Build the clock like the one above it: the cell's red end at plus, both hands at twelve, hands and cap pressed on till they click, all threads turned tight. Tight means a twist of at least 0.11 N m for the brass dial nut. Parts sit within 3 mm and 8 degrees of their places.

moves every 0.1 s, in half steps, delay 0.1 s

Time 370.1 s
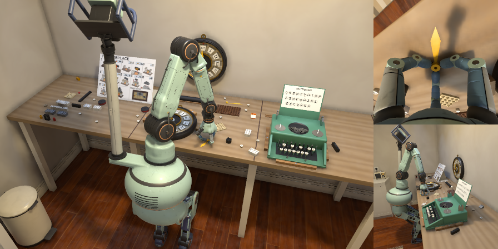C537 R526769567501600500473500596019t500482632i515509632m485509632e496625558

Ri497498500m504498500
Rt500504500i496498500m504498500
Rt500500499i499499499m501499499
Rt500501498i497498498m503498497
Rt500502498i496498497m504497497
hold
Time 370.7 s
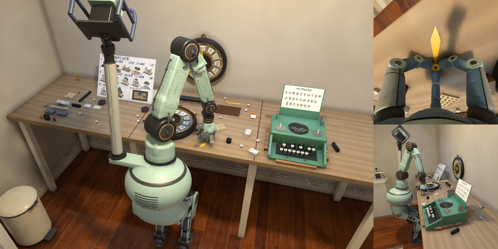C537 R526769567501600500473500596014t500485632i513508632m487507632e496625558

hold
R500500500
R500498500
R500488500
R500472500
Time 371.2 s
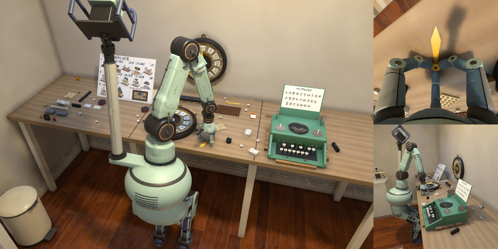C537 R526769567501600500473500596013t500485632i513508631m488507632e496625558

R500454500t500501500i498499500m503499499
R497442503500506500500
R489442515501522501500
R477450528500540503500t500502499i498498499
R462464544500564503500i497498498
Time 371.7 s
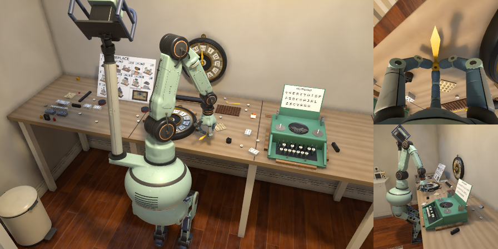C537 R524756569501600500484500599014t500484632i513508632m488507632e485619550

R448474556501584501500t500503498m503498498
R439480560501596501500i496498497
R432484559501600501500
R427484555502600504500m504498498
R424484553502600504500
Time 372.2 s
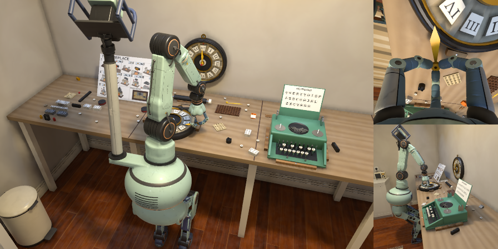C537 R507749585501600499568500573013t500485632i513507632m488507632e474616546

R424486547503600503500
R421488544503602503500
R424492544502602504500
R426496548500602503500
R428498551500602503500
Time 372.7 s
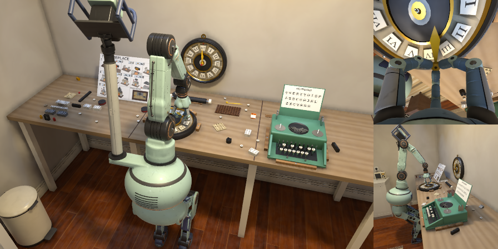C537 R487746597500600499599500489013t500485632i513507632m488507632e471615545

R428500551502600504500
R440502545502586504500
R450504536500570503500
R470506524501544501500
R486506512501522501500
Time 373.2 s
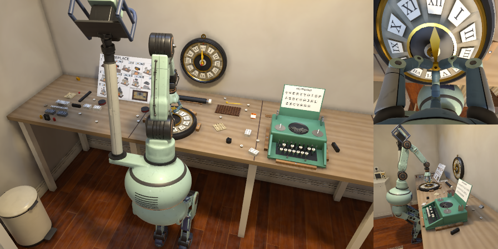C537 R473746607499600499571500429013t500485632i513507632m488507632e471617551

R494504503
R499504501
R500502500500500500500
hold
hold
hold
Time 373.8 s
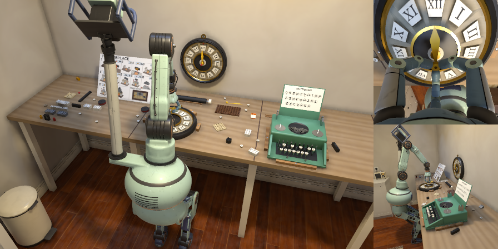C537 R472747608499600500566500425013t500485632i513507632m488507632e471617553

hold
hold
Rm503497498
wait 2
R500504500500502500500
R500508500
R500512500500502500500
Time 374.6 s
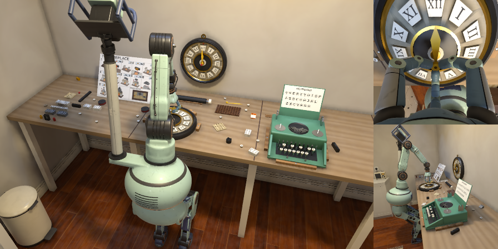C537 R472747608499600500566501425013t500485632i513507632m488506632e471617553

R499516501500502500500
R499520501
R499522501500502500500
R500522500
R500520500
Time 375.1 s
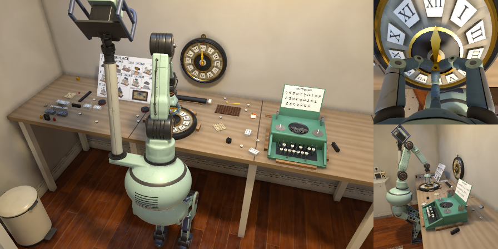C537 R472752609499600500565500424013t500485632i513507632m488506632e471619558

R500516500
R500512500
R500506500
hold
R500502500
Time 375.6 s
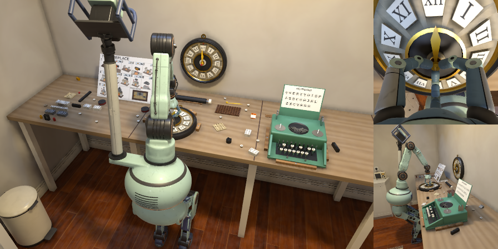C537 R472756608499600500565500424013t500485632i513507632m488506632e471620561

hold
R500500500
hold
hold
R500502500500498500500
R500502500500496500500
